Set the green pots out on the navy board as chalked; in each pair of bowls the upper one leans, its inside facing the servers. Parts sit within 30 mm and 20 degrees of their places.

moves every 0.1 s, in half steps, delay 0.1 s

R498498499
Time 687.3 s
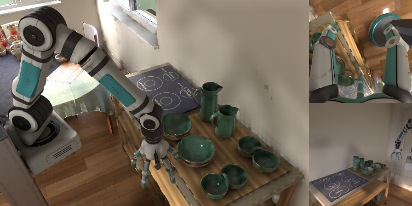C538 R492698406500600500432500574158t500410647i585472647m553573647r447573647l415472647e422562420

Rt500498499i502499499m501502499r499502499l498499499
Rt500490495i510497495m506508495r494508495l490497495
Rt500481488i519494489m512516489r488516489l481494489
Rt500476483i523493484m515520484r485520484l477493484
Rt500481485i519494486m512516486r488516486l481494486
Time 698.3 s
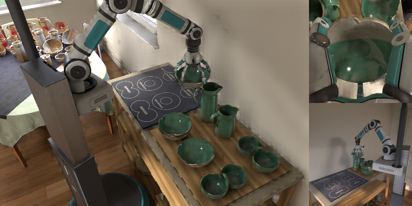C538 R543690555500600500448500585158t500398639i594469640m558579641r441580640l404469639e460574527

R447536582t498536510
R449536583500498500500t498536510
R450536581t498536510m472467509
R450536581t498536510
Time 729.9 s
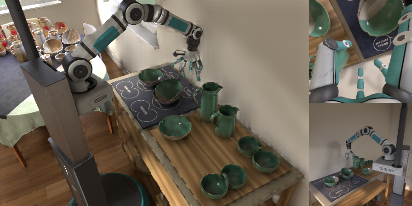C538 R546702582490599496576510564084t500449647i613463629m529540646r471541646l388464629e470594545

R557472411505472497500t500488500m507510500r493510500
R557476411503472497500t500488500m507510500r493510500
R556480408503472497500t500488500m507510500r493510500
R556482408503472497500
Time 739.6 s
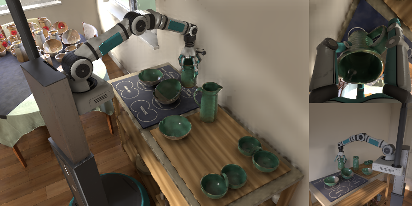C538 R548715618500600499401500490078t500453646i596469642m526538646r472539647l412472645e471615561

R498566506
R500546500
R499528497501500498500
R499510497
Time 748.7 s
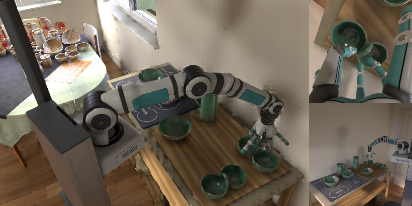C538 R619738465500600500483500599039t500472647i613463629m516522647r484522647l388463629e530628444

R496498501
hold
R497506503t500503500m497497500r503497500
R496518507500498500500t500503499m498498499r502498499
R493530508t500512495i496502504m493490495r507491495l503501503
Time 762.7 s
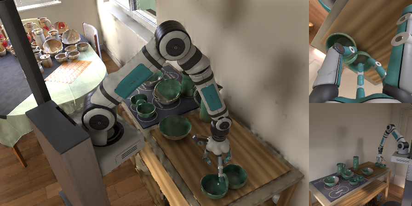C538 R560735438500600501596500529041t500471646i613463629m517523647r483523647l391465633e510582433

R534510446498516499500
R522512463498510499500
R513508479498506499500
hold
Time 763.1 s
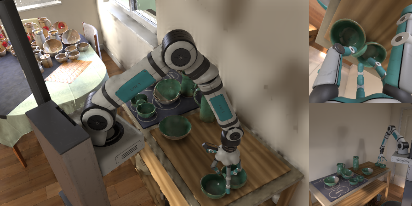C538 R567738427499600500598501518041t500471646i613463629m517523647r483523647l391465633e515587426

R498500499
R496498501501500498500
hold
R498498499
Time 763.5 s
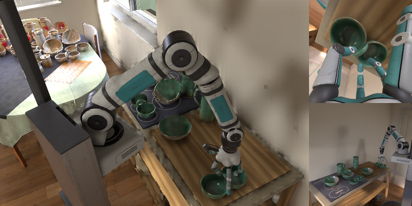C538 R567738427500600500598500518041t500471646i613463629m517523647r483523647l391465633e515588426

R500506500t500503500m498497500r502497500l496498496
R499520502t500505500m497496500r503496500
R499532504
R497536501t500503499i499500500m498497499r502497499l497499497
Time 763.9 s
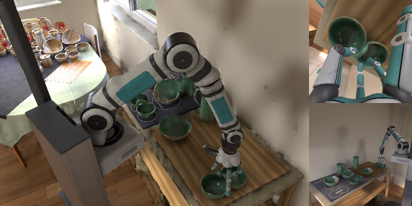C538 R567740427500600500598500518037t500474646i613463629m515522647r485521647l391464632e516589426

R498532499t500509496i497501503m495492496r505493496l499500500
R496524499t500501500i500500499m500499500r500499500l496499496
R498514499t500499501i503499497m501501501r499501501l497499497
hold
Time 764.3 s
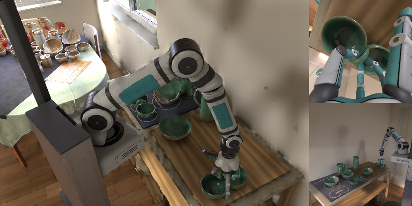C538 R567748427500600500598500518025t500480645i610464632m512516645r488516645l389464631e520594426

R498500499i503499497
Ri503499497
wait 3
R497498501
R497498503
hold
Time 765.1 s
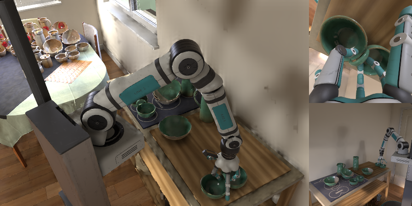C538 R567748427500600500598500518031t500477646i611464630m514519647r486519647l387463629e520595426

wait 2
Rt500503500i501500499m498497500r502497500
Rt500504500m497496500r503496500
hold
Rt500504501m496496500r503496500
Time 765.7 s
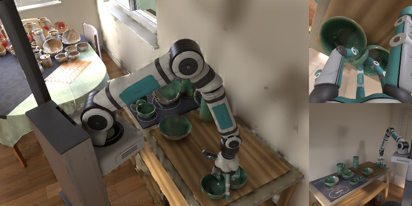C538 R567748428500600500598500518026t500479646i611464631m513517647r487517647l387463629e520595426

Rt500504501m497496500r503496500
Rt500505500m497496500r503496500
Rt500506500m497495500r503496500
Rt500506500m496495500r503496500
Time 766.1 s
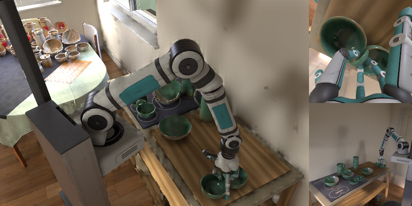C538 R567748428500600500598500518016t500484647i610464632m509513647r491513647l387463629e520595426

Rt500505500m499499499r503496500
Rt500506500r504495500
Rt500506500r504495500
Rt500501499r505494501
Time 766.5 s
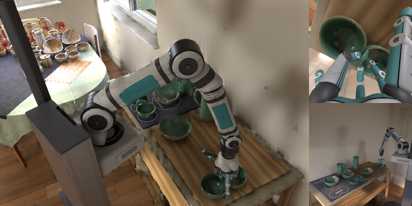C538 R567748428500600500598500518007t500490647i610464632m508511647r493509647l387463629e520595426

Rt500507495m496494497r505494497l501500501
Rt500518487i499500500m490485490r510487487l505502504
Rt500526480i496501503m485479484r514481479l506502505
Rt500520486i494502505m489484488r511486485l506502505
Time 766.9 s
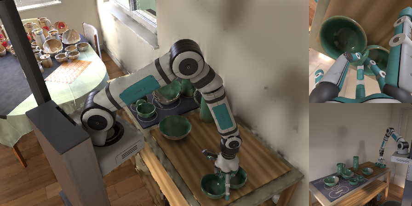C538 R567748428500600500598500518001t500493646i610464632m507510646r496505648l388463630e520595426

R498486499t500519487i495502504l506502505
R498470499i497501502l506502505
R498452499t500496502i511497491m500499501r500501500l493498494
R498438499m499498501
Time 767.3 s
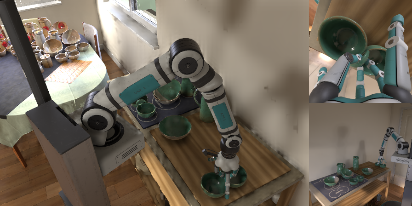C538 R567746428500600500598500518000t500496645i600467640m506509645r495505646l396466636e519593426

R489428495r501501500
R474432488t500508495i506498495m496495496r505495496l497499498
R460438481t500521486i499500500m490486489r511486490l504501504
R446440477t500530476i495501504m485479481r516479481l506502505
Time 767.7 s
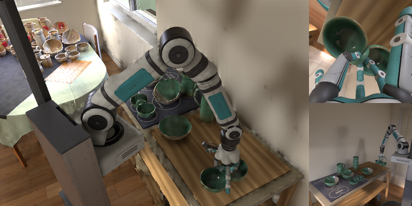C538 R565733426500600500598500518005t500490647i612464631m507510648r494507647l387463629e512583425

R446444477t500529477i494502505m485478481r516479481l508503507
R456458480t500526479i494502505m485479481r515479481l507502505
R473474487t500523481i494502505r516480481l506502505
R489486495t500523481i494502505l506502504
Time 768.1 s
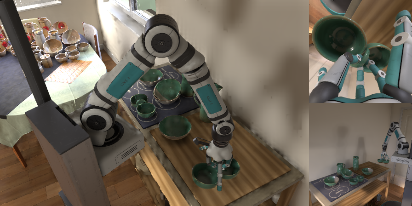C538 R555723422501600500598499518000t500497643i606466635m506507646r495505646l395466636e501573423

Ri494502504l506502504
Ri494502504
Ri497501502l505502503
Ri496501502l505502503 B501502500
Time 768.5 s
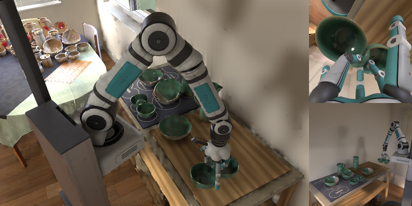C538 R554722421500600500598500518000t500497643i599468641m506507645r495505646l402468641e500572422

B502507500
Rl504501502 B504515500
Ri497501502 B507524500
Ri496501502 B510531500
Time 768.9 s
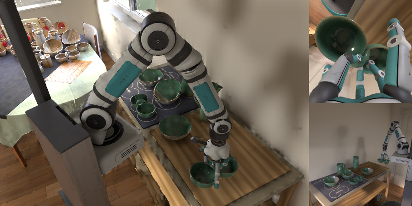C538 R553722423500600500598500518000t500497643i595469643m506507645r495505646l406470643e499572425

Rl502501501 B512538500
Ri499501501l502501501 B513544500
Ri499501500l502501501 B515550499
Rl502501501 B516555499
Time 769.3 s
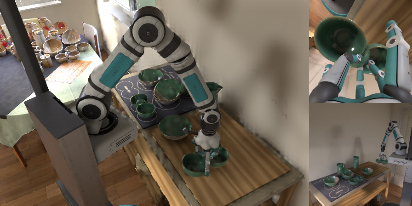C538 R545722439500600500598500518000t500497643i591470644m506507645r495505646l409470644e492572440

B518560500
Ri498500500 B519563500
Rl501500500 B520566500
B520568499
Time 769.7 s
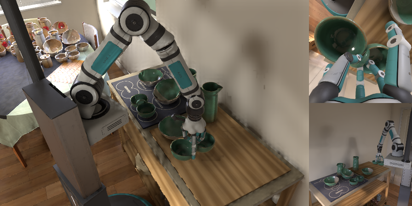C538 R534721462500600500598500517000t500497643i590471645m506507645r495505646l410471645e480572464

B520568499
B520568500
B520567500
B520565500
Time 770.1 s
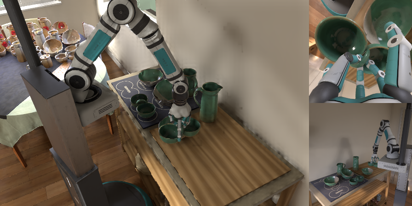C538 R520722490500600500598500517000t500497643i589471645m506507645r495505646l411471645e467572492

B519562500
B517558500
B516553499
B514548499
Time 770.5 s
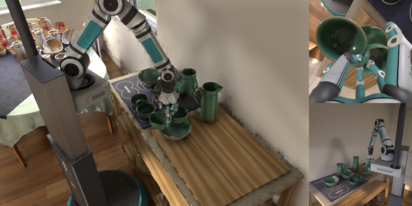C538 R508722516500600500598500517000t500497643i589471645m506507645r495505646l411471645e454572517

B513542500
B511536500
B509528500
B506521500
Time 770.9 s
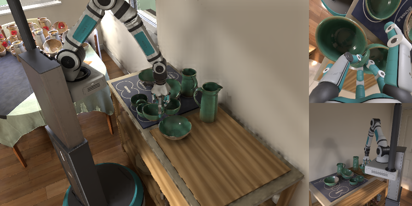C538 R500721532500600500599500517000t500497643i589471645m506507645r495505646l411471645e446572535

B503513500
hold
hold
hold
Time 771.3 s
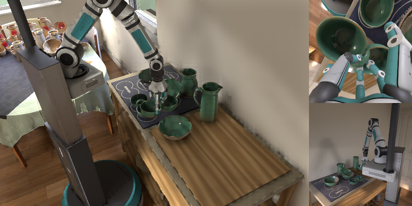C538 R496721539500600500599500517000t500497643i589471645m506507645r495505646l411471645e443572540

hold
hold
hold
hold
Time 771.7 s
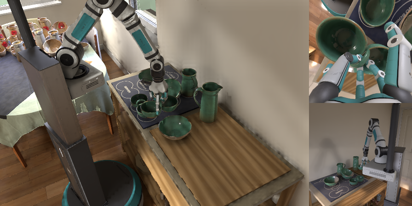C538 R497722539500600500599500517000t500497643i589471645m506507645r495505646l411471645e443572540

hold
R486484519500492500500
R475474540500482500500
R461474565500472500500
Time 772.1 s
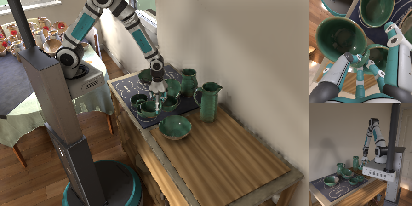C538 R496721540500600500598500519000t500497643i589471645m506507645r495505646l411471645e442571541

R450482581500466500500
R446490588500462500500
R446496588502462501500
R446498588502462501500
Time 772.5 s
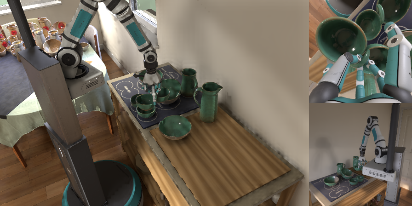C538 R487718556500600499591500542000t500497643i589471645m506507645r495505646l411471645e436567549

R447500588502462501500
R446504588500460500500
R446506588500460500500
R447506588502462501500
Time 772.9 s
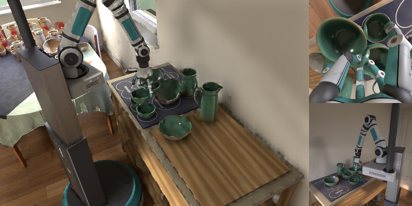C538 R475719576500600499575500566000t500497643i589471645m506507645r495505646l411471645e431566559

R447508588502462501500
R447512588502462501500
R447514588502462501500
R447514588501462503500
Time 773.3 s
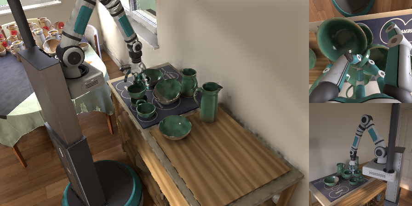C538 R464722595501600499552500585000t500497643i589471645m506507645r495505646l411471645e427567570

R448516587501462503500
R450520587502462501500
R450524587502462501500
R448528587502462501500
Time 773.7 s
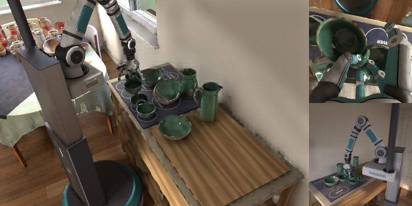C538 R453726615500600499526500597000t500497643i589471645m506507645r495505646l411471645e424571583

R448534587502462501500
R452542581502464501500
R458550575502466501500
R468554555502474501500
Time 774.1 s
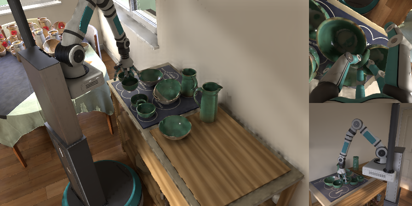C538 R441735634500600500498500600000t500497643i589471645m506507645r495505646l411471645e420579597

R481554534502484501500
R492544512
R498530499
R501512496
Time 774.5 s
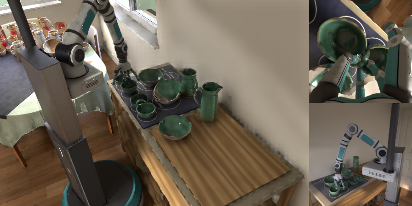C538 R437747643500600500484500599000t500497643i589471645m506506645r495505646l411471645e419590607

hold
R499496497500500500500
hold
R499498497i501500500m486482483
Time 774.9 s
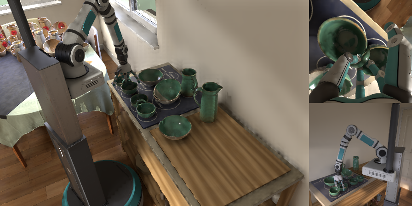C538 R437749643500600500485500599000t500497643i589471645m506506645r495505646l411471645e420592608

R501500498t500514488i506498497m490489489r511487487l494498497
R501500498t500496498i517495491m499501497r501501496l484495491
R501500496t500483503i517495489m506511502r493512501l484495491
Rt500483504i516495489m507511503r493513502l484495489
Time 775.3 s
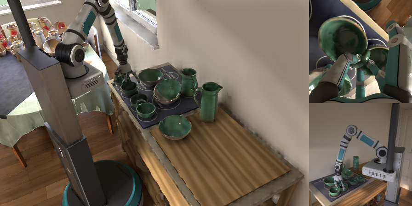C538 R437750643500600500485500599000t500496643i591470644m506506645r495505645l409470644e420592609

Rt500486504i507498494m506510503l490497492
R499498497i505498495m503505501r495507502
Rr496506502l495498495
Ri503499498l497499497
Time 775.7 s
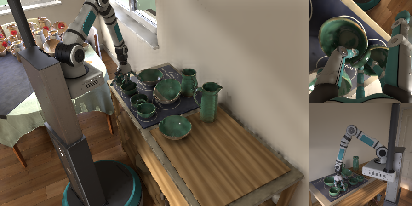C538 R437750643500600500485500599025t500479647i607465634m513517647r489515645l390465632e420592609

Rr497505502
Ri504499497r497505502
R501496498t500498500i505499496m501502500r496507502
R501474498t500494500m503505500r495508501
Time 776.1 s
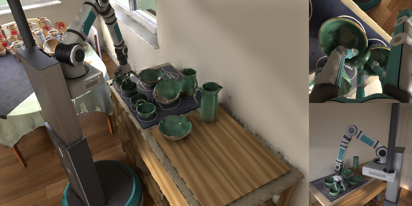C538 R437750643500600500485500599028t500478647i609465633m513518646r487518646l387464629e420592609

R501452496i502499498r497503500
R507448485r499501499
R517456474
R536468451500502500500r501499500
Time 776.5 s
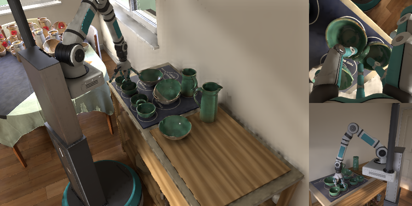C538 R437742642500600500485500599039t500473647i613463629m515522646r483523647l387464629e419586605

R555478431500506500500
R565484418500506500500
R567488412500506500500
R565492411
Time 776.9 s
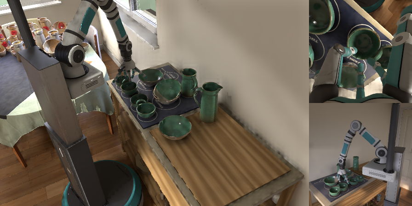C538 R446737632500600500487500599039t500472647i613463629m516522646r484523647l387464629e425581596

R565494411498504499500
R567494412498506499500
R569494412500506500500
R568496410500506500500
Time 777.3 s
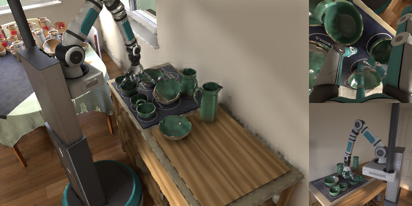C538 R460736613500600500491500600039t500472647i613463629m516522646r484522647l387464629e434579584

R568498410498506499500
R567500412499506497500
R566500414499506497500
R567500412498506499500
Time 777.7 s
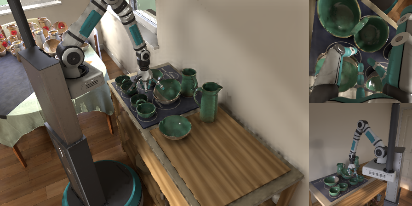C538 R477735592500600500496500600039t500472647i613463629m516522646r484522647l387464629e443579572

R569500412500506500500
R567500412
R566502414498504499500
R566504414498506499500
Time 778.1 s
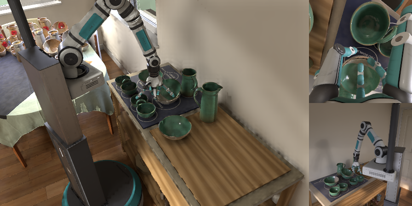C538 R492736573499600501499499600039t500472647i613463629m516522646r484522647l387464629e450581560

R566504414498506499500
R565506413499506497500
R561508416499506497500
R554510429
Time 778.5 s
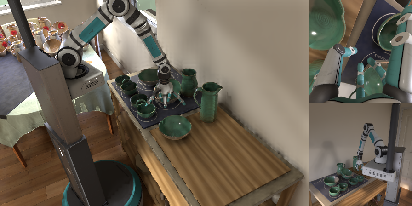C538 R507737554499600500504500600039t500472647i613463629m516522646r484522647l387464629e457586549

R545512443500504500500
R531514459
R518512474
R506506487
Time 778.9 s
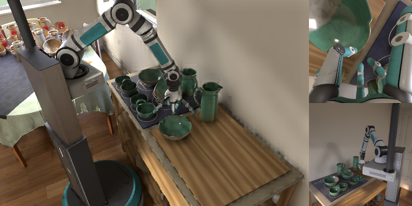C538 R517740541499600501507499600039t500472647i613463629m516522646r484522647l387464629e462592541

hold
hold
R497498501
R498502499t500502500m499499500r501498500
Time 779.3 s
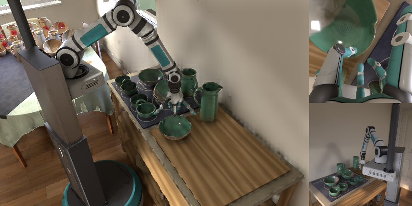C538 R518741540500600500507500600039t500472647i613463629m516522646r484522647l387464629e462593541

R498516499t500505500m498496500r503496500
R498530499498502499500t500507497i499500501m497495498r504494497l502500501
R500538500t500501500i500500499m500499500r501499500l500499500
R500538500t500501500m499499500r501499500l499500500
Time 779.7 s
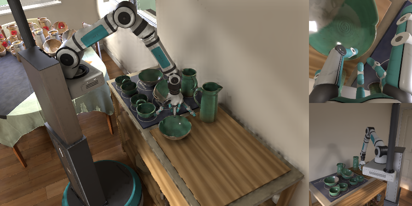C538 R518744539499600500507500600034t500475647i613463629m515521647r485520647l387464629e464596541

R498530499501500498500t500507497i499501501m496494497r504494497l502501502
R498522499t500499501i502500498m500500501r500500501l500501500
Rt500502499i503499497m499498499r501498499
R496502501t500506497i501500499m496495497r504495497l499500499
